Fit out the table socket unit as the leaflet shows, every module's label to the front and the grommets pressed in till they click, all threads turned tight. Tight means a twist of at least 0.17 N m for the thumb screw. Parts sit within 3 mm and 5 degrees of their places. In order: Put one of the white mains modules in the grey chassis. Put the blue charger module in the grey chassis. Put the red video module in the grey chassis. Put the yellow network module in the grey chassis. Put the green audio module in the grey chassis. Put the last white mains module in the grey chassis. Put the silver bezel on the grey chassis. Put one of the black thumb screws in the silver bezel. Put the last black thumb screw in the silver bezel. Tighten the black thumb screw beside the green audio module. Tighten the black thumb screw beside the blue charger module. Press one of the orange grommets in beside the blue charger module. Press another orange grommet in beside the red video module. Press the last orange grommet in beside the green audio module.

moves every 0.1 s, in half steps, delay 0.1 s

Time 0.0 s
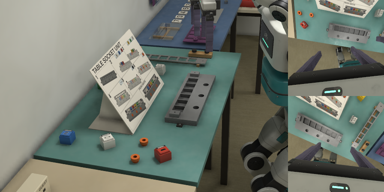C530 R542677699500600500500500600128e589623756 L546664628500600500499500600128e602616582

hold
B499500503
B497500512
B493500524
B489500536
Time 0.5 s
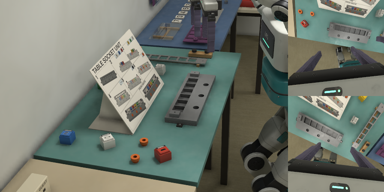C530 R542677696500600500496500600128e588623754 L549664625500600500496500600128e607616581

B486499547
R501500498 L503500499 B484499556
R501500498 L501500498 B482499563
B480499569
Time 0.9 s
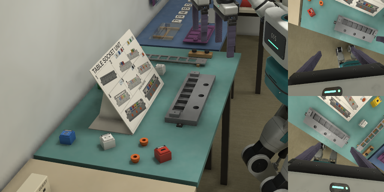C530 R546677678500600500480500598128e581623743 L565664610500600500480500598128e629616575

R501498498 B479499574
L502498501 B478498576
B478498576
L502500501 B478498575
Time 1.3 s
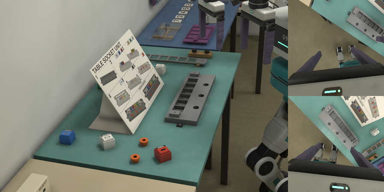C530 R555677658500600500461500592128e577623731 L587664595500600500460500592128e653616574

B480499571
B482499565
B484499558
L497500501 B486499549
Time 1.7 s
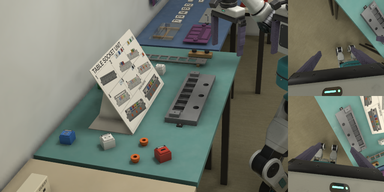C530 R568677640500600500442500582128e574623715 L613664585500600500442500581128e683616578

B488500539
R499502502 L497500501 B492500527
B496500515
R497500503 L496500500 B501500505
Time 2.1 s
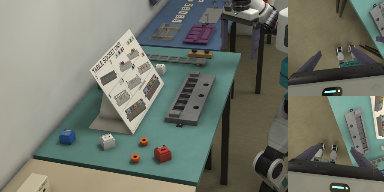C530 R577677632500600500434500575128e575623706 L627663582500600500434500575128e699616584

R497500501 B510500500
B524500499
B538500500
R495504496 B548500500
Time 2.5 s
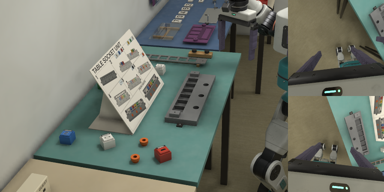C530 R570677626500600500434500575128e567623700 L620663576500600500433500575128e692616578

B555500500
B559500500
B560500500
B557500500
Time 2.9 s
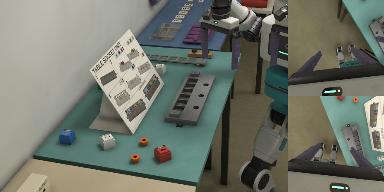C530 R553677611500600500434500575128e553623688 L603663561500600500433500575128e678616566

B550500500
B540500500
B527500500
B513500500
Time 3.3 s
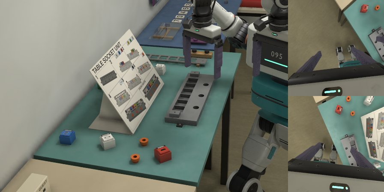C530 R537677597500600500434500575128e537623673 L588664547500600500433500575128e662616551

B504500497
B502500489
B505500479
L496502500 B509500468
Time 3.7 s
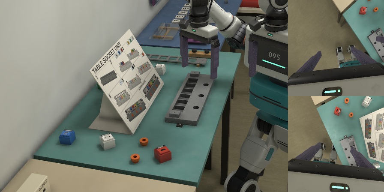C530 R535677598500600500435500576128e534623671 L584663547500600500435500576128e657616548

B512500458
R499500502 B515499449
B517499442
R497500501 B518499435
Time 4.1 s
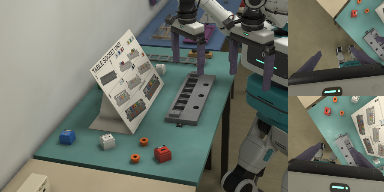C530 R525677609500600500446500584128e534623681 L567664551500600500446500584128e642616543

B520499429
B521499425
R499500502 L497500501 B522498423
B522498422
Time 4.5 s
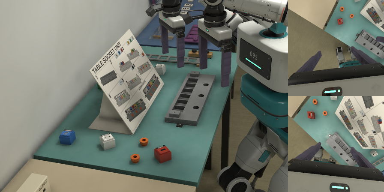C530 R512677629500600500466500594128e537623696 L540664563500600500466500594128e613616539

B522498422
B521499424
B520499427
B519499431
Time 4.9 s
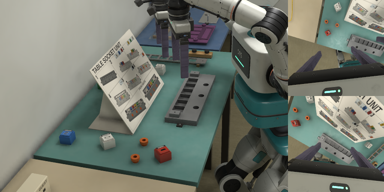C530 R504677653500600500489500599128e544623713 L516664583500600500489500599128e580616542

B517499437
B515499445
R501500498 B513499454
B510499463
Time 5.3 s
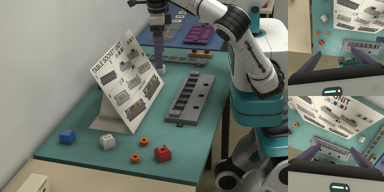C530 R502677673500600500508500600128e553623725 L501664601500600500507500600128e555616550

L501500498 B508500472
R501500498 B505500483
L501500496 B502500493
hold
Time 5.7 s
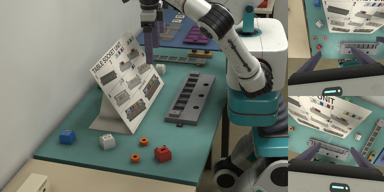C530 R502677680500600500515500599128e557623729 L496664609500600500515500599128e544616555

hold
hold
hold
R507508511 L496500499499490502500e495504496
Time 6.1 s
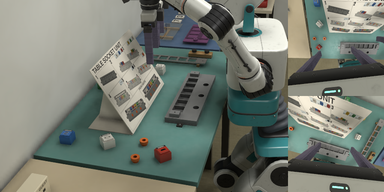C530 R502677680500600500515500599128e557623729 L496664609500600500514500599128e544616555

R513520527 L493502495499476502495
R523536547 L485516490502456501500e486514486
R533548566 L476530484502438501490e481520482
R542560580 L469544480500424500500e477522481
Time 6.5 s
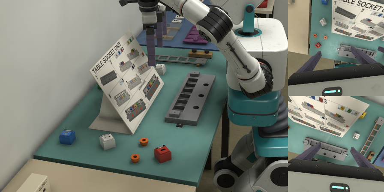C530 R506683688500600500515500599128e560625735 L493666607499600500490499599128e543617553

R546566592 L464550476500416500486e480518484
R547570595 L462554475501412498500e480522484
R548570593 L463556473501412498495e480524484
R547568591 L461554472500412500500e479526483
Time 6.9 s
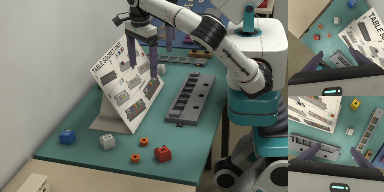C530 R516698707500600499515501599128e572635754 L485677602500600500432500574108e538622550

R546564586e557582564 L463552473500410500495e479526483
R540556575e549580551 L463552473499410502500e477532481
R530546561 L461552474499412502495e479530483
R520530542 L461552472501412503500e480532484
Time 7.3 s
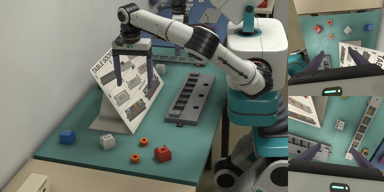C530 R526711725500600499515501599128e585652768 L477689597500600500401500515098e533628546

R513518527 L461550472501410503495e479536481
R507508511 L461548472503410503500e479536481
R501502503 L459546472503412503495e482532485
R500500500 L459546472501412503500e485530490
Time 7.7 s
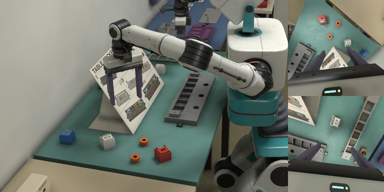C530 R528715730500600500515500599128e591658771 L469700591498600501414499450088e528636543

L461544472501410503494e482528495
L461542474502410501500e482524502
L459540478503412499495e476530506
L461542485501412498500e473530513
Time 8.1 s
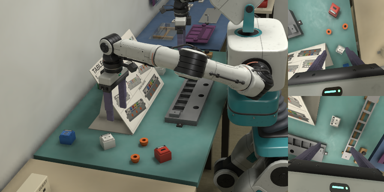C530 R528715730500600500515500599128e590658771 L460709585498600500464500407077e524642542

L460544491501414498497e473526522
L464544499501422498500e473530522
L469544503501432498500e475530520
L479542505500452500500
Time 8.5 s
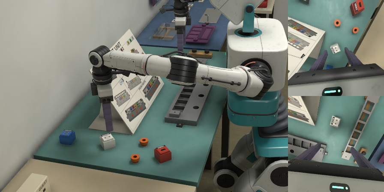C530 R528715730500600500515500599128e590658771 L452719583500600500525500403074e518649546

L488538504499472502500
L493526502499486502500
L497516501
L497506501500500500500
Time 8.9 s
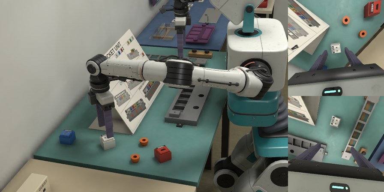C530 R528715730500600500515500599128e590658771 L449726584500600500544500410074e515652548

L500504500
hold
hold
hold
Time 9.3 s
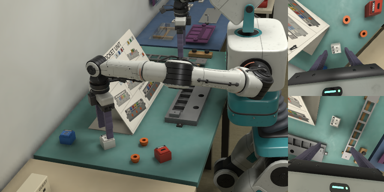C530 R528715730500600500515500599128e590658771 L449727584500600500544500410074e515653549

L500508500
L502520501
L502536501
L502544501
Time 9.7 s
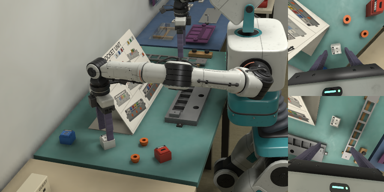C530 R528715730500600500515500599128e590658771 L449730584500600500544500410074e515654548

L502536501
L500522500500500500460
L500510500500500500460
L500504500500500500460
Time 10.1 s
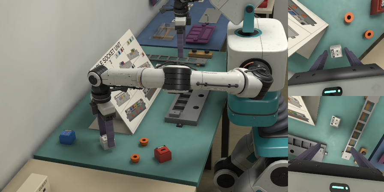C530 R528715730500600500515500599128e590658771 L449737584500600500544500410073e514657548

L500500500500500500460
L500500500500500500460
L500500500500502500490
L500500500500502500490
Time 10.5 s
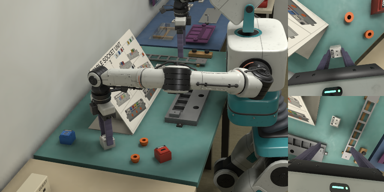C530 R528715730500600500515500599128e590658771 L449737584500600500544500410044e514657548

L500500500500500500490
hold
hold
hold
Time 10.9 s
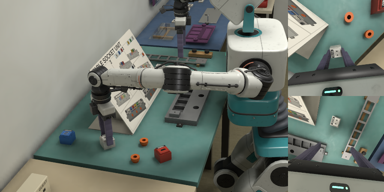C530 R528715730500600500515500599128e590658771 L449737585500600500543500410044e514657548

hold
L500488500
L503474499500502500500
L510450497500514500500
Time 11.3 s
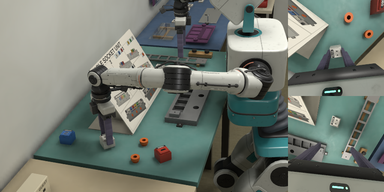C530 R528715730500600500515500599128e590658771 L449735585500600500543500410044e514657548

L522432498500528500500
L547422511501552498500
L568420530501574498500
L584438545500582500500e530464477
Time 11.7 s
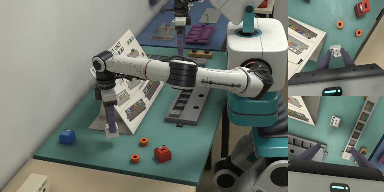C530 R528715730500600500515500599128e590658771 L456721586500600500515500401039e518651544

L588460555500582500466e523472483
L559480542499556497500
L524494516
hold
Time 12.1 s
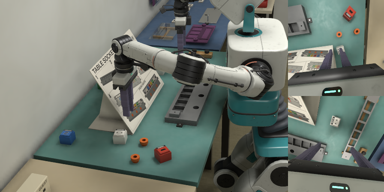C530 R528715730500600500515500599128e590658771 L471714595500600499468499405019e523645541

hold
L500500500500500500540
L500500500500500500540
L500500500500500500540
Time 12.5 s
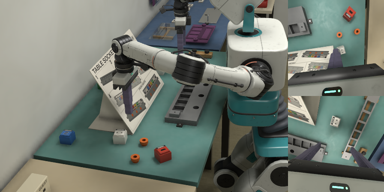C530 R528715730500600500515500599128e590658771 L471714595500600499468499405000e522646541

L500500500500500500540
L500500500500500500540
L500500500500500500540
hold
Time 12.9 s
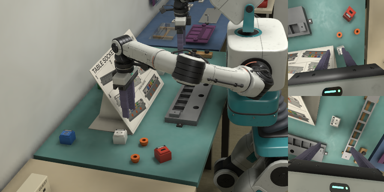C530 R528715730500600500515500599128e590658771 L471714595500600499468499405061e522646541

hold
hold
hold
hold
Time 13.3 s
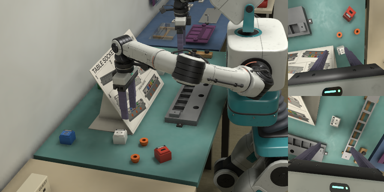C530 R528715730500600500515500599128e590658771 L471714595500600499468499405072e522646541

hold
R500498500
R500488500e500488500 L500490500e500488500
R500472500e500472500 L500472500e500472500
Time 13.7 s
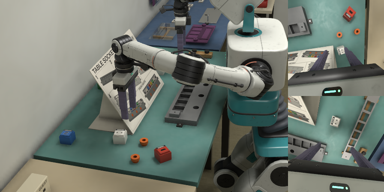C530 R528714730500600500515500599128e590658771 L471714595500600499468499405072e522646541

R500458500e500460500 L500456500e500460500
R500452500e500456500 L500452500e500456500
R500454500e500456500 L500454500e500456500
R500464500e500458500 L500464500e500458500
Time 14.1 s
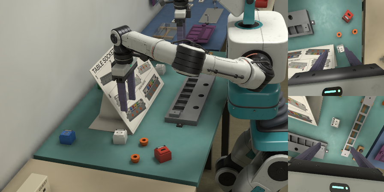C530 R528705730500600500515500599128e590650771 L471704595500600499468499405072e523638541

R500480500e500472500 L500478500e500472500
hold
hold
hold
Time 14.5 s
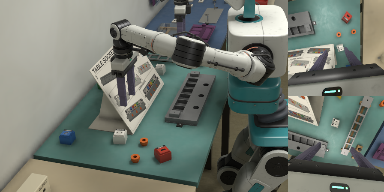C530 R528701730500600500515500599128e590644771 L471700595500600499468499405072e523632541

hold
hold
L494512498502498501497
L487528495504494500490
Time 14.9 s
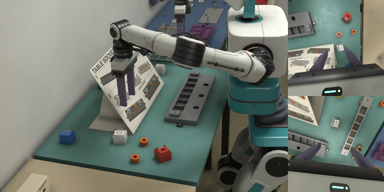C530 R528701730500600500515500599128e590644771 L471700595500600500468500405072e523632541

L478552491508488497500
L468570488510484497483
L464578487511484498500
L468576488511484498481
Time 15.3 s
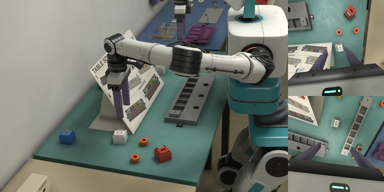C530 R528701730500600500515500599128e590644771 L465713593502600506478506403072e520638539

L478564491508488501500
L487548495504494501500
L494530498
L498514499
